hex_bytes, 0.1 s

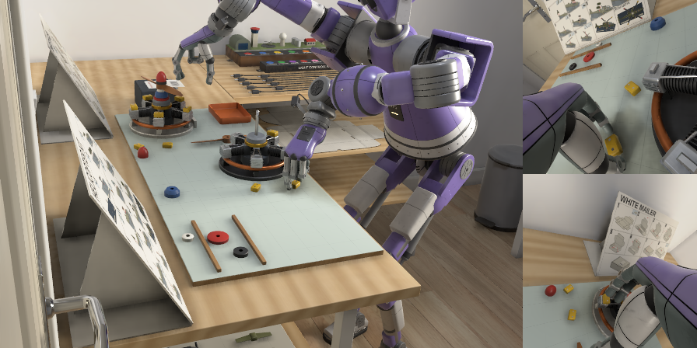R -145 461 1540, 0 100 0, -93 0 37, 66, tips 15 6 125, 23 88 126, 6 87 125, -10 40 66. L 117 648 1347, 0 100 0, 51 0 86, 21, tips 15 -22 125, 15 -72 126, 6 -43 74, -10 -40 66. Base. Camera 675, 2 43 90, 100 -6 0

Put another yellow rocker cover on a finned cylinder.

8008008008008008004EA8008008008008008008008008008008008007FB7FE807800800800CAB7FF7E6800801820800800800800800800800800800800
